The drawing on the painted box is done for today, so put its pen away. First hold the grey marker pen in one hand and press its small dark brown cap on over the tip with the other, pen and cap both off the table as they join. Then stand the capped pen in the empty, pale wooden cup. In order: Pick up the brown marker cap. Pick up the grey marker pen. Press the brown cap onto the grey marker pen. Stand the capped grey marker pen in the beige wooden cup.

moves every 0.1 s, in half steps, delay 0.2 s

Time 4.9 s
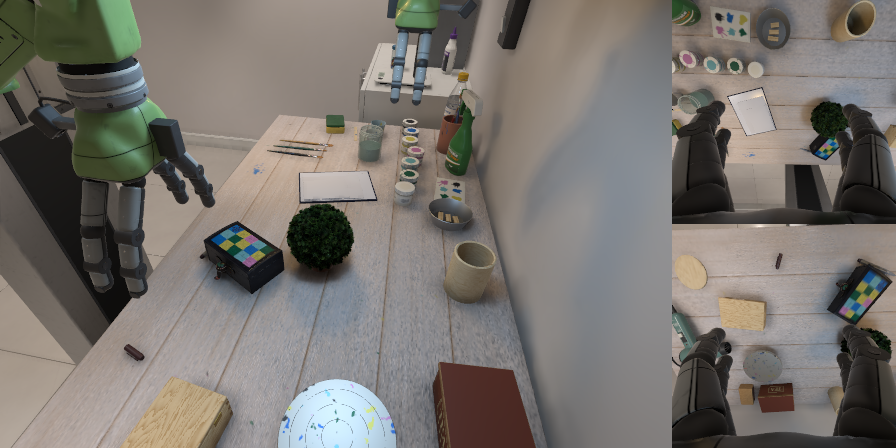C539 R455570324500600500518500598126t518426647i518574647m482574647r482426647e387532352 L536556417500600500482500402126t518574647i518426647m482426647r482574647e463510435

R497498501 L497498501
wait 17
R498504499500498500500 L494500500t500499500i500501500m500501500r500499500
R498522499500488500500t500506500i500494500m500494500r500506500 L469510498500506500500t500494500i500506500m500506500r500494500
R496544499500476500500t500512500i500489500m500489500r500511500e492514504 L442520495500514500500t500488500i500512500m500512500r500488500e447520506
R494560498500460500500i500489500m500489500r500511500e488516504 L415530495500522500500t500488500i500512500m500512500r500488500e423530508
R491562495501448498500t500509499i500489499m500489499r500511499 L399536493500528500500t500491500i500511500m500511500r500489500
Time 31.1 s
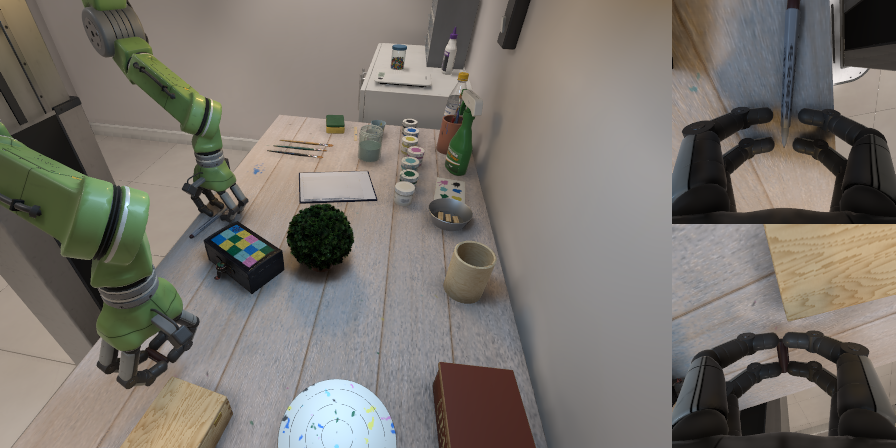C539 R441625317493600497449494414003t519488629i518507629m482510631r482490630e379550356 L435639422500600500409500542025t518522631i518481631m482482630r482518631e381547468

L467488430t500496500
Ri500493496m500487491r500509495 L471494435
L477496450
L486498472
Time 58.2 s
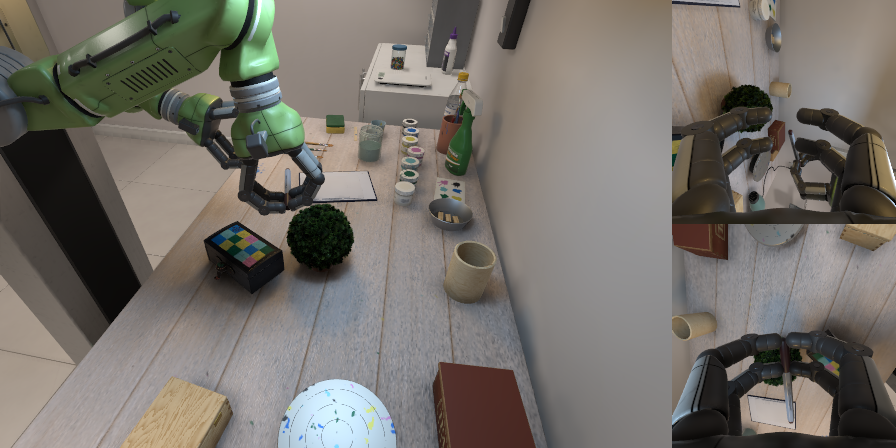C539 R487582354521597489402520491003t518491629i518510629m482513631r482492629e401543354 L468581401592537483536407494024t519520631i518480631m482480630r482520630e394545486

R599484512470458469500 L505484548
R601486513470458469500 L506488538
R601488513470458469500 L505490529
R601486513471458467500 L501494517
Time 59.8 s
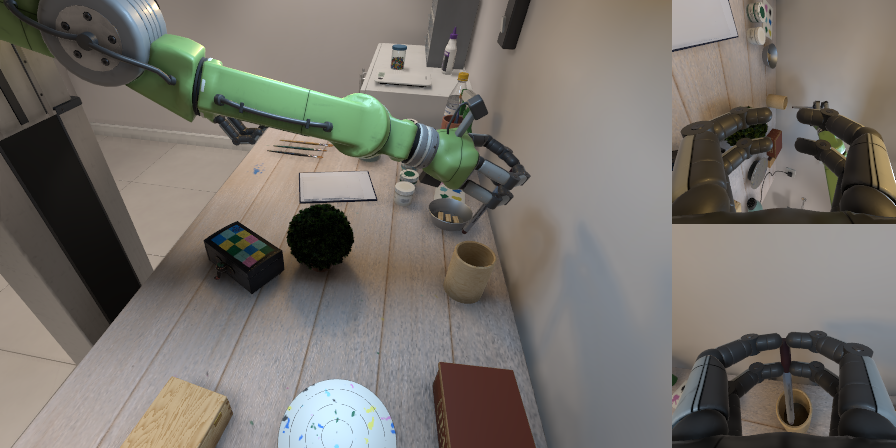C539 R573573364595529506504508400003t518491629i518510629m482513631r482492629e440525357 L471577418592536483536407494024t519520631i518480631m482480630r482520630e380536496

hold
R496502501
hold
hold
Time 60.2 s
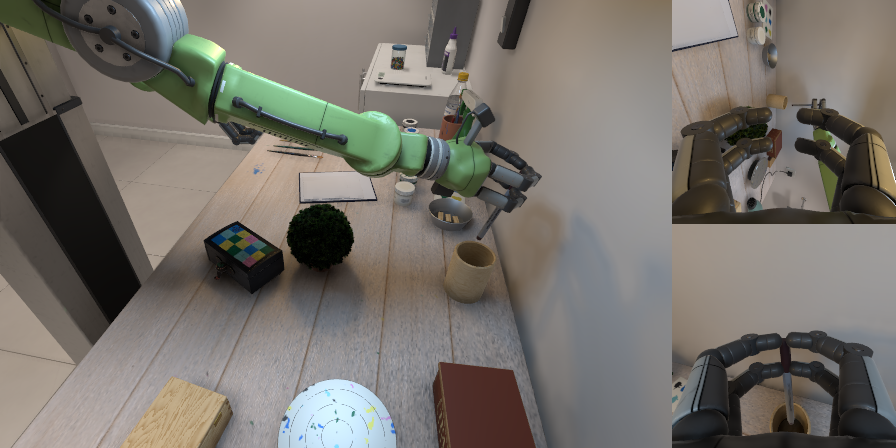C539 R576575366596525511511503401003t518491629i518510629m482513631r482492629e447524356 L470576418592536483536407494024t519520631i518480631m482480630r482520630e380536496

hold
hold
R497496497 L497498497
hold
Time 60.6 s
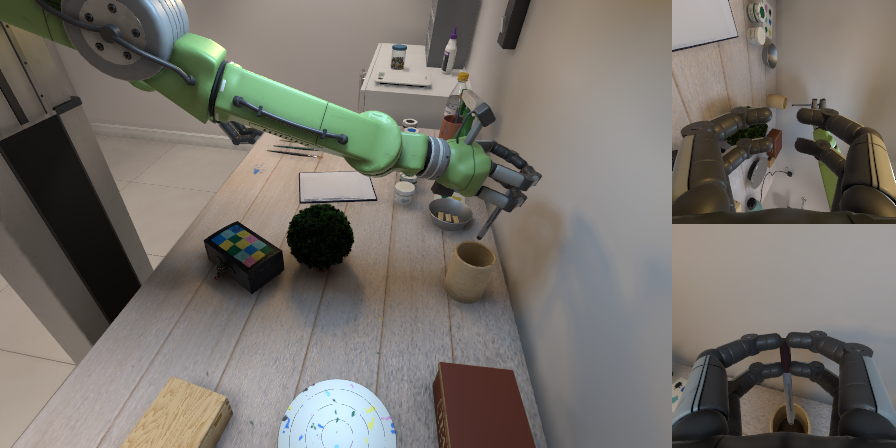C539 R576575366596525511511503401003t518491629i518510629m482513631r482492629e448523356 L470577418592536483536407494024t519520631i518480631m482480630r482520630e380536496

Rt501508495i499486491r499513492
hold
hold
hold
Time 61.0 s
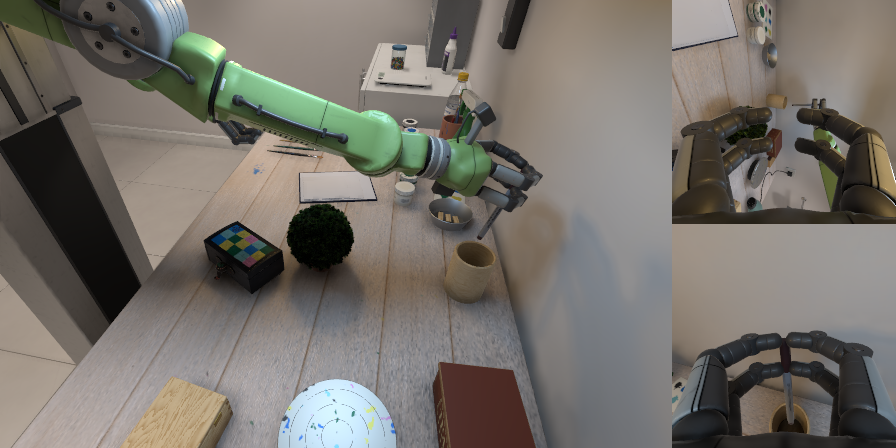C539 R576575366596525511511503401003t518491629i518510629m482513631r482492629e448523356 L470576418592536483536407494024t519520631i518480631m482480630r482520630e380537496

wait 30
R496502499 L496504499
R496514499e500516500 L496514499e498514499
R497528497e500532500 L496530499e496530499
R499542497e503546499 L498544499e497542497
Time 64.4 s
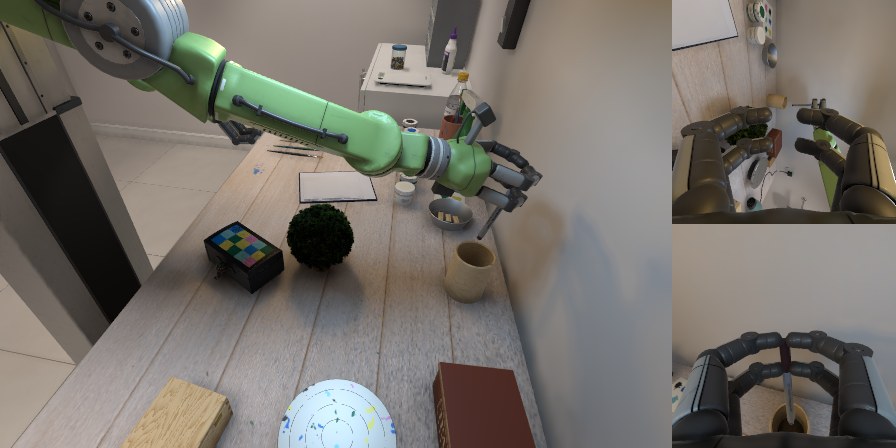C539 R576575366596525511511503401003t519491629i518510629m482513631r482492629e448523356 L470577418592536483536407494024t519520631i518480631m482480630r482520630e381537496

R498552499e504552499 L499554497e499548497
R498552499e502552501 L498552499e499550497
R496550499e502550501 L496548499e498550499
R498544499e502548501 L496546499e498548499
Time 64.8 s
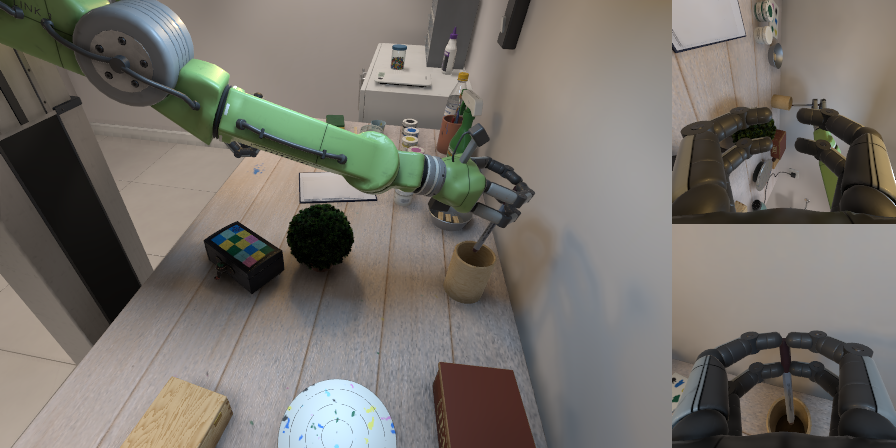C539 R576582365596526511511503401003t519491629i518510629m482513631r482492629e448532355 L470584418592536483536407494024t519520631i518480631m482480630r482520630e381544495

R496546499e502550501 L496548499e499548497
R498544499e502548501 L498546499e497548497
R496548499e502548501 L498548499e496548499
R498544499e502546501 L499546497e498548499
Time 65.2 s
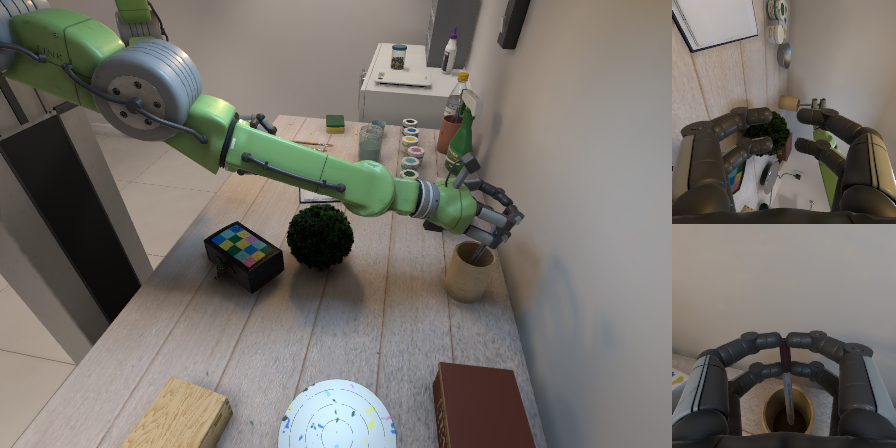C539 R576594366596525511511503401003t519491629i518510629m482513631r482492629e448542355 L470595418592536483536407494024t519520631i518480631m482480630r482520630e381554496

R498542499e502544501 L496544499e498548499
R498534499e500540500 L496536499e497546501
R496524499e500530500 L496524499e497536501
R496508499e500514500
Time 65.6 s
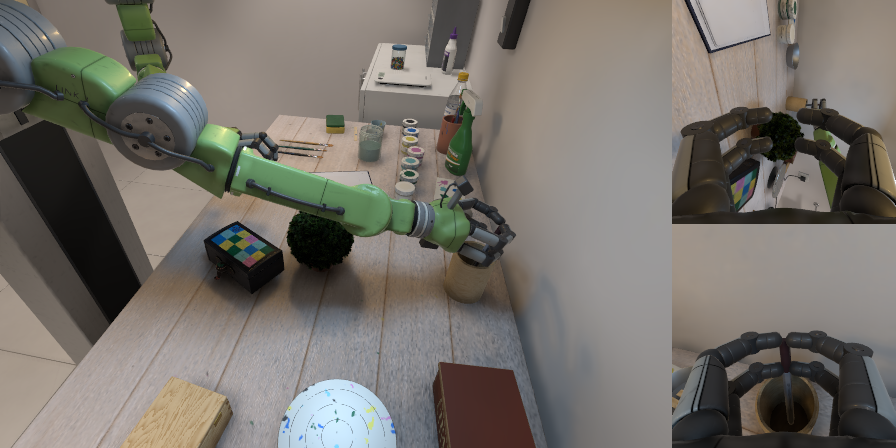C539 R576603365596525511511503401003t519491629i518510629m482513631r482492629e448552355 L470604418592536483536407494024t519520631i518480631m482480630r482520630e381564496

R496500499t499508494i501486491m501486491r501513493e502504501
Re502500501
hold
hold
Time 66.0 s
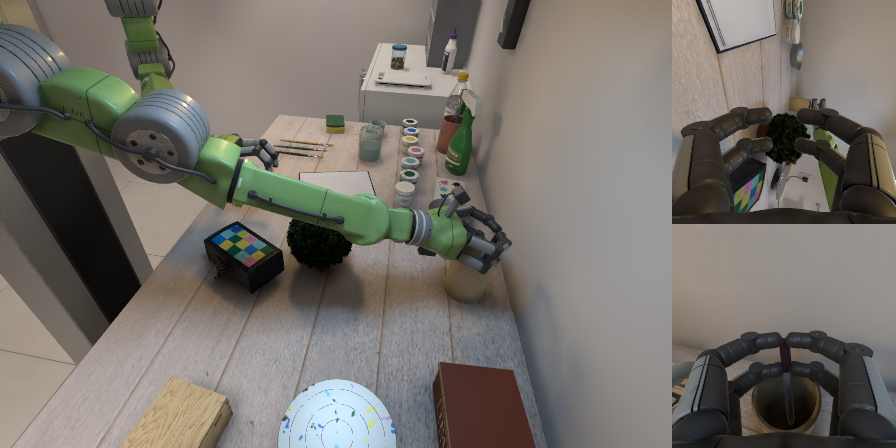C539 R576607365596525511511503401003t519491629i518510629m482513631r482492629e447555355 L470608418592536483536407494024t519520631i518480631m482480630r482520630e381568496

R498498499
hold
Rt500506496i501490494m501489494r501509495 L498500499
Rt500502499i500497499m500497499r500503499
Rt500499500i500501500m500501500r500499500
Rt500498500
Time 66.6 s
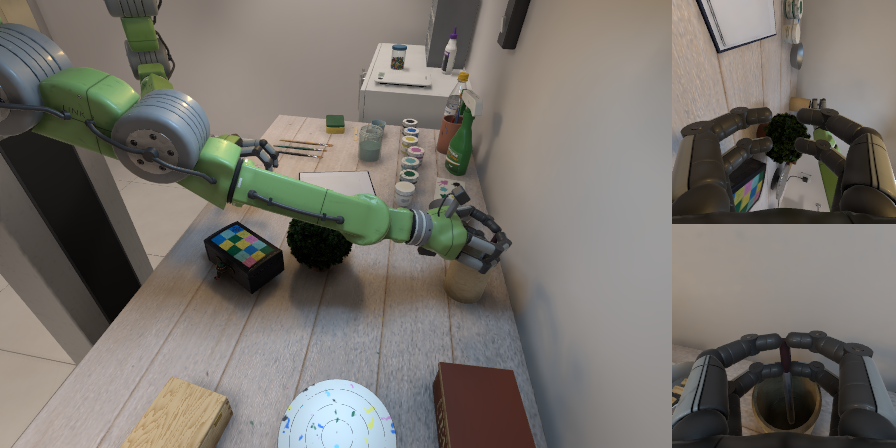C539 R576607366596525511511503401003t518491629i518510629m482513631r482492630e447555355 L470608418592536483536407494024t519520631i518480631m482480630r482520630e381568496

Rt500498500i500502500m500502500r500498500
Rt500497500i500502500m500502500r500497500
Rt500494500i500506500m500506499r500491500
Rt500491501i500509500m500507499r500489500
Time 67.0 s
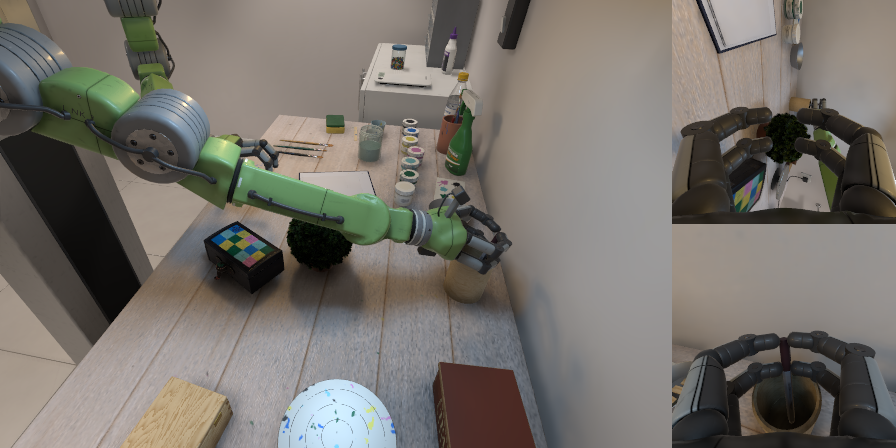C539 R576607366596526511511503401007t518489629i518511630m482515631r482490630e448555355 L470608418592536483536407494024t519520631i518480631m482480630r482520630e381568496

Rt501493501i500508501m500505500r500491501
hold
hold
Rt500499500r500499500
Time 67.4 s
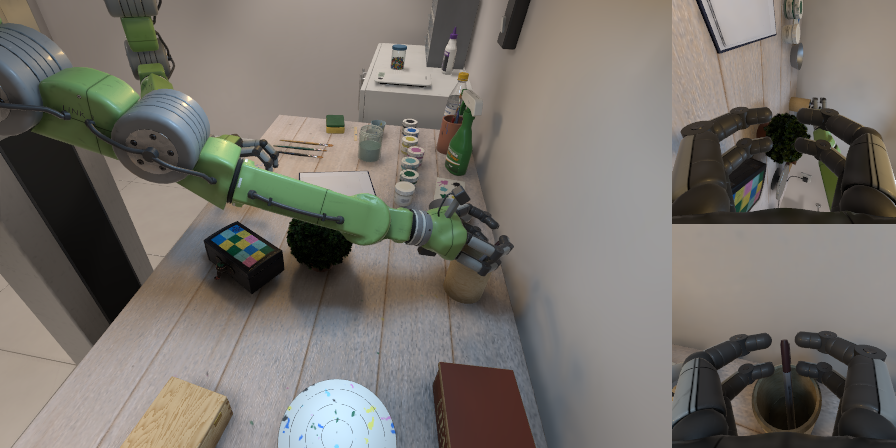C539 R576607366596525511511503401024t518480630i518520630m482521631r482480630e447555355 L470608418592536483536407494024t519520631i518480631m482480630r482520630e381568496

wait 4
R478488497
R460474495
R444462492
R444452490e439480494 Le498502499
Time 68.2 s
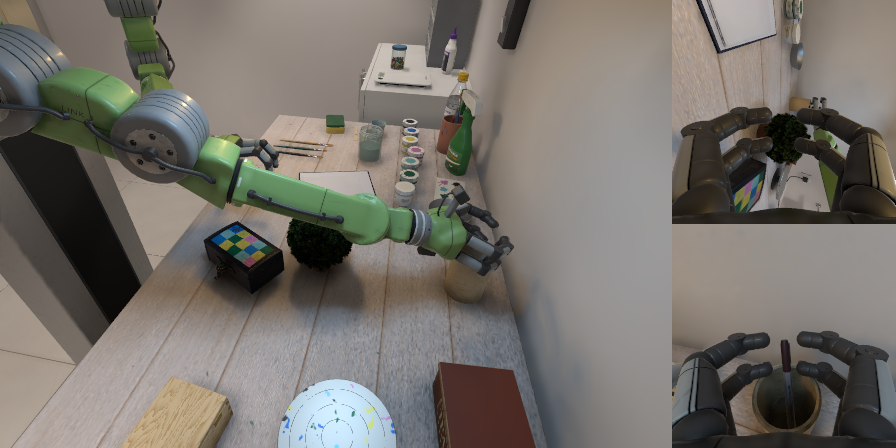C539 R575606365596525511511503401026t518479630i518521631m482521631r482479630e446555355 L470609418592536483536407494024t519520631i518480631m482480630r482520630e381568496

R446452490e434488495 Le496502499
R452452492501500498500e439492494 Le497502497
R456452492e444488496 Le496500499
R463454492e453488497 Le500502500
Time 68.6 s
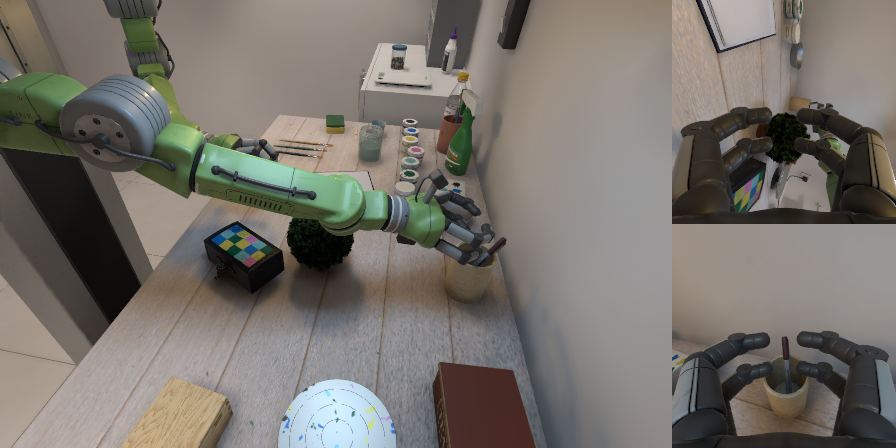C539 R564598364596526511511503401026t518479630i518521631m482521631r482479630e434551354 L470608417592536483535407494024t519520631i518480631m482480630r482520630e380569496

R468458494e461488497 Le500504500
R479470495e472494497
R491484497
hold
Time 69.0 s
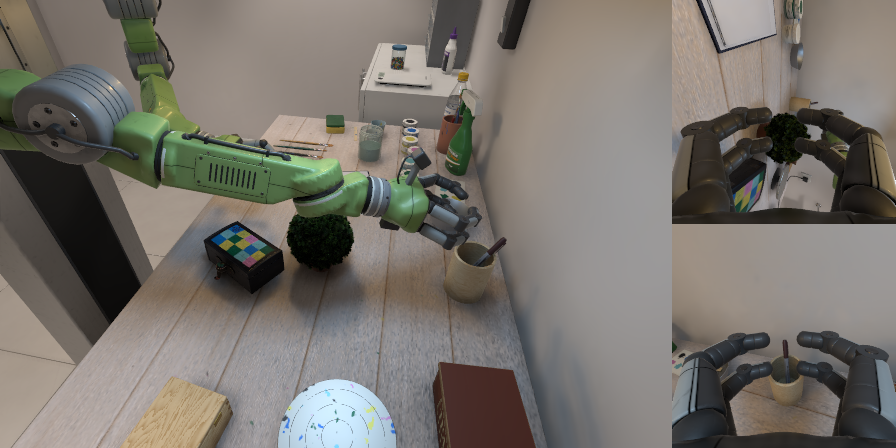C539 R557589363596525512511503401026t518479630i518521631m482521631r482479630e424548354 L470609418592536483536407494024t519520631i518480631m482480630r482520630e380569496

hold
hold
R496498499
hold
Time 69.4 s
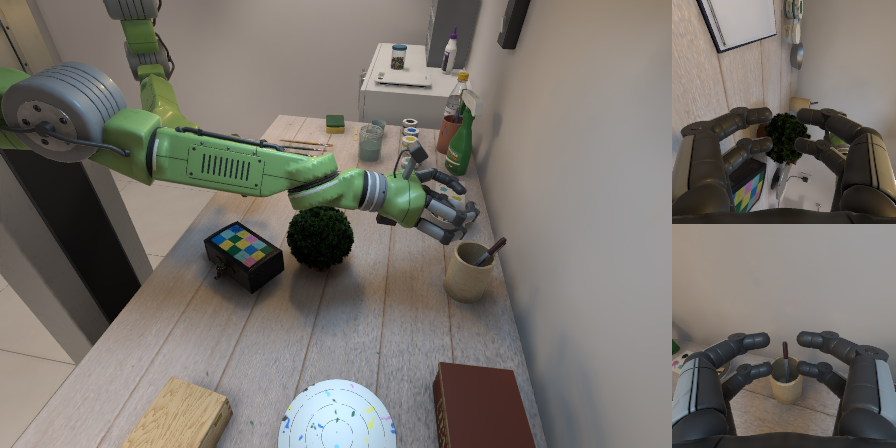C539 R556587362596525512511503401026t518479630i518521631m482521631r482479630e422547354 L470609418592536483536407494024t519520631i518480631m482480630r482520630e380569496

hold
hold
hold
hold
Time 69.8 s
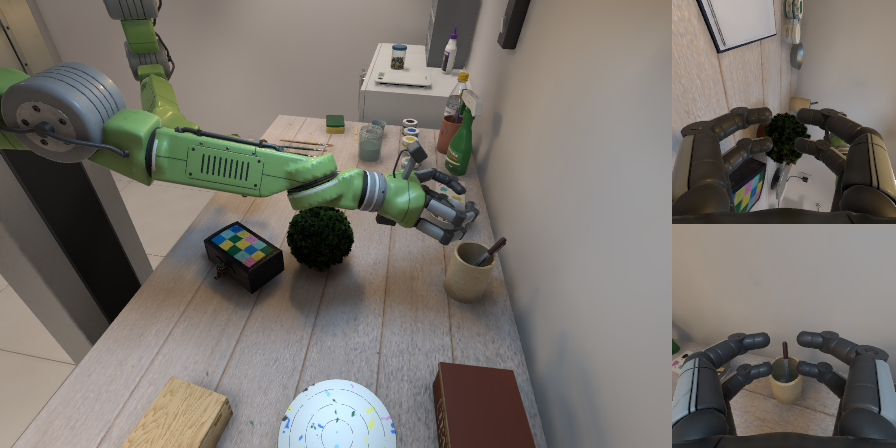C539 R556587362596525512511504401026t518479630i518521631m482521631r482479630e422547354 L470608418592536483536407494024t519520631i518480631m482480630r482520630e380569496

hold
hold
hold
hold
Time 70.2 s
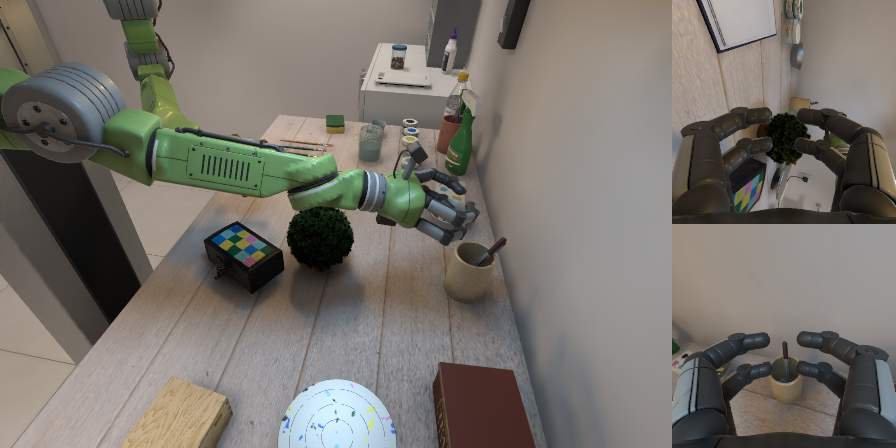C539 R556587362596525512511504401026t518479630i518521631m482521631r482479630e422547354 L470608418592536483536407494024t519520631i518480631m482480630r482520630e380569496

hold
hold
hold
hold
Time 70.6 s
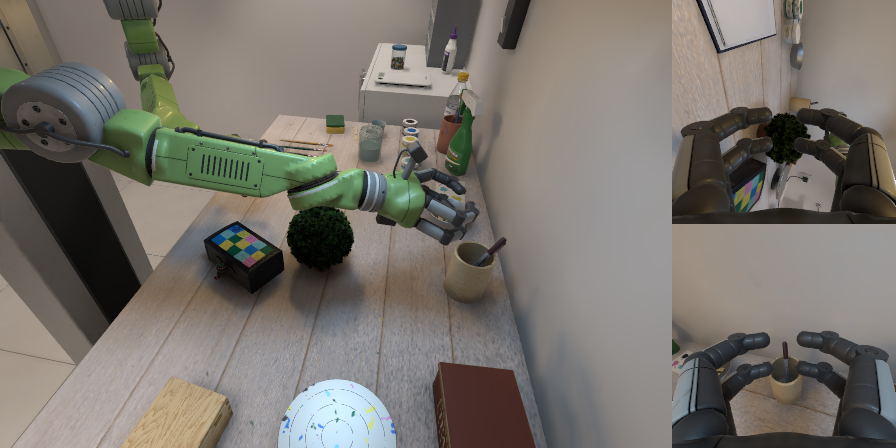C539 R556587362596525512511503401026t518479630i518521631m482521631r482479630e422547354 L470608418592536483536407494024t519520631i518480631m482480630r482520630e380569496

done
